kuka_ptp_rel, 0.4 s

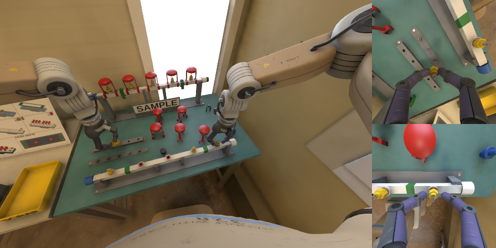R joints 112 20 -126 106 -57 11 -102, 378 -202 111, 0 0 -100, 9 -100 0, 29, tips 0 -23 145, 0 23 146. L joints 106 29 -115 91 -71 12 127, 431 261 129, 1 0 -100, -91 41 -1, 13, tips 0 15 145, 0 -14 146. Torso joints 539. Base. Camera 97 -11 586, 65 -10 -75, -15 -99 0

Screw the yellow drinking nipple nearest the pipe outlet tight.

R: PTP_REL {A1 -0.14, A2 -0.03, A3 -0.06, A4 -0.09, A5 0.07, A6 -0.09, A7 -0.05}
R: GRIP(29.1)
L: PTP_REL {A1 3.46, A2 -5.66, A3 3.13, A4 15.81, A5 1.04, A6 -0.57, A7 19.59}
L: GRIP(0.0)
SET_torso({t1 0.9})
